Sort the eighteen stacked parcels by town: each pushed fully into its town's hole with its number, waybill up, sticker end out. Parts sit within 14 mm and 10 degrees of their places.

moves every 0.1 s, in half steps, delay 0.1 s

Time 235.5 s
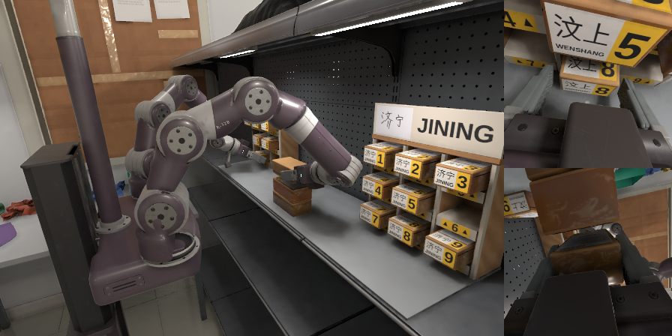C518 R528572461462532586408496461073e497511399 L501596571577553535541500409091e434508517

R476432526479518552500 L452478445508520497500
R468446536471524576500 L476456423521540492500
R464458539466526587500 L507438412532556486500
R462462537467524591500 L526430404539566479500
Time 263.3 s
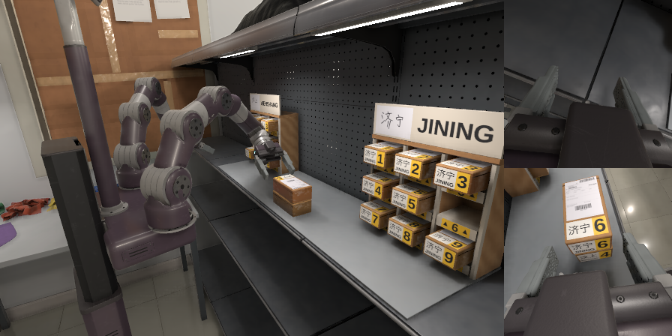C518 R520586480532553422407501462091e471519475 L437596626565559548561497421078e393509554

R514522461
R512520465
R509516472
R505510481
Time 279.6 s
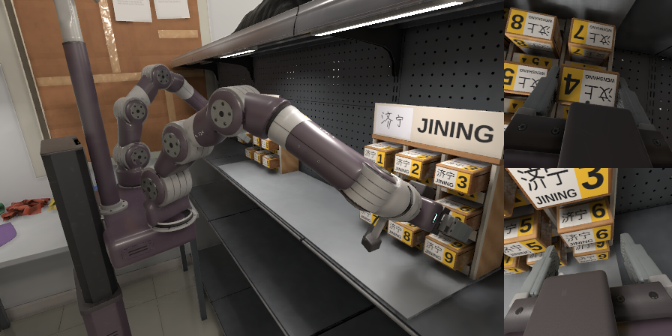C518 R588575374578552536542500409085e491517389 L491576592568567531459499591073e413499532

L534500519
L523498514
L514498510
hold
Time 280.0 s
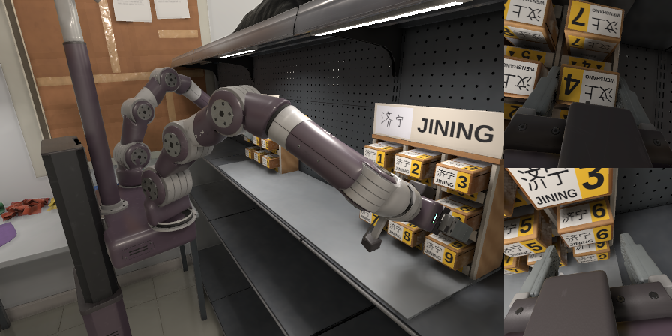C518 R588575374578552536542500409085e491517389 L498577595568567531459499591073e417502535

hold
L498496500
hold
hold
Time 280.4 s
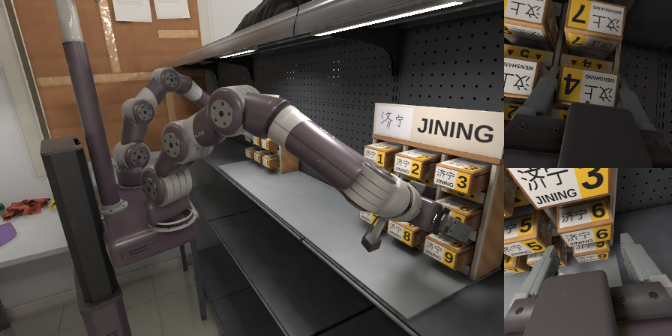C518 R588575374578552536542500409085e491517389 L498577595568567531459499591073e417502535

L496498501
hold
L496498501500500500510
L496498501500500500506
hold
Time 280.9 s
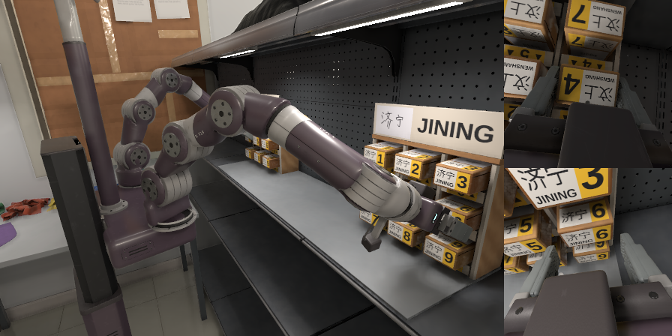C518 R588575374578552536542500409085e491517389 L498577595568567531459499591083e417502535

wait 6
L496498499
hold
hold
hold
R474500515503500504500 L474500492
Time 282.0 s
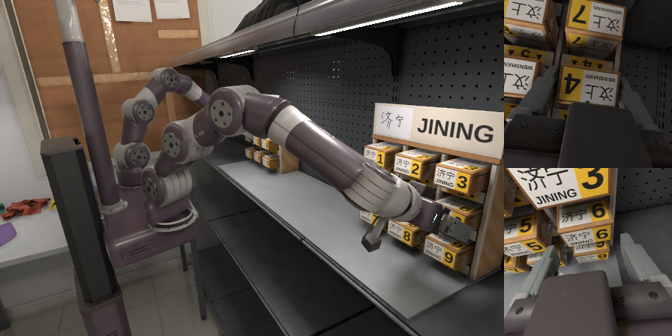C518 R588575374578552536542500409085e491517389 L498577595568567531459499591079e417502535

R449502531505502507500 L452500480
R414500552510502512500 L434500471498500500500
R388500566513502518500 L424504462494500501500
R377500574514502520500 L415510442486500502500
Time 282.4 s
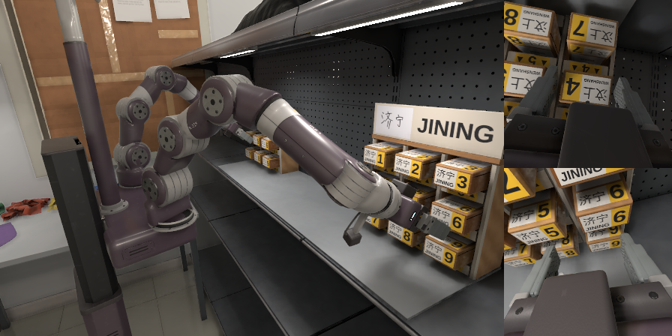C518 R575576381575555537540507409085e481506395 L488577590568567531459500591079e409498529

R374502581514500522500 L405516421478500504500
R378502578514500520500 L395520421479494508500
R383500573513500518500 L391524434484488513500
R405500559511500514500 L410522459493486516500e465476461
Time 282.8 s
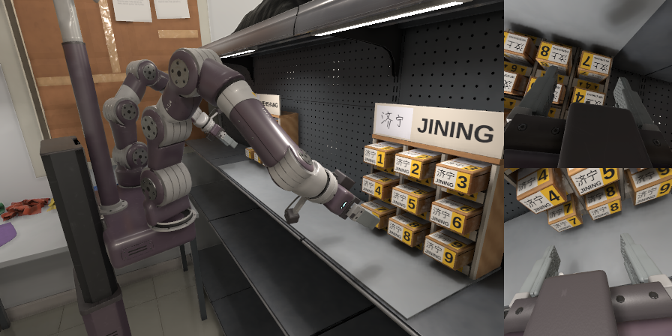C518 R549577397568561541536521409085e466495405 L467580575565572524455510589079e397492518

R430500543508500511500 L434518483498488514500
R466500524 L467512496500492510500
R490500510 L490508500
hold
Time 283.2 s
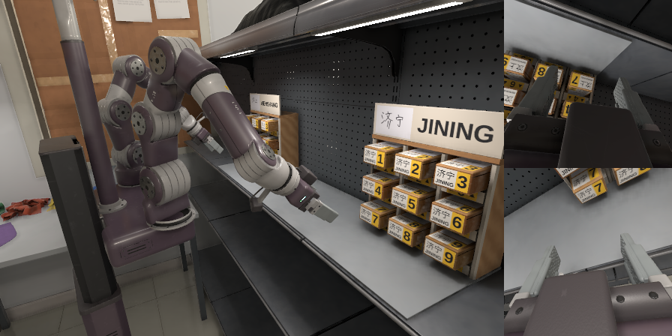C518 R537577405565563543534527410085e461492409 L455583572557577528448507585079e394490515

L498500500500500502500
hold
hold
hold
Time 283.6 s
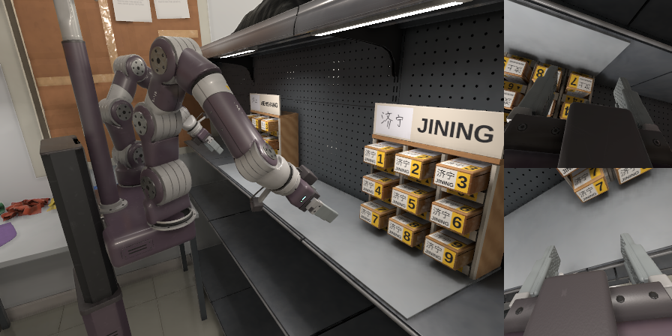C518 R537577405564563544534528410085e461492409 L455583572556578528448506585079e394490515

L500500500
hold
hold
hold
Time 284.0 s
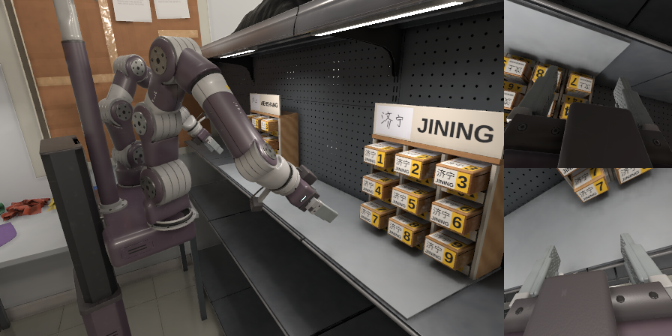C518 R537577405564563544534528410085e461492409 L456584571556578528448506585079e394490515

hold
hold
hold
hold
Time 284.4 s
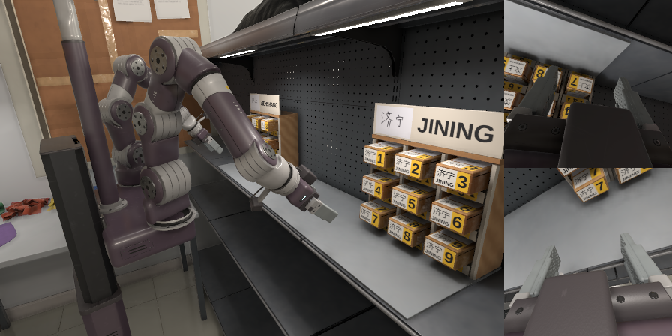C518 R537577405564563544534528410085e461492409 L455584571556578528448506585079e394490515

hold
hold
hold
hold
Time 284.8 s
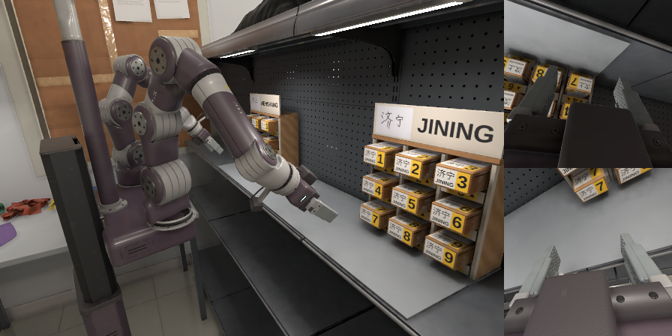C518 R537577405564563544534528410085e461492409 L455584571556578528448506585079e394490515

done
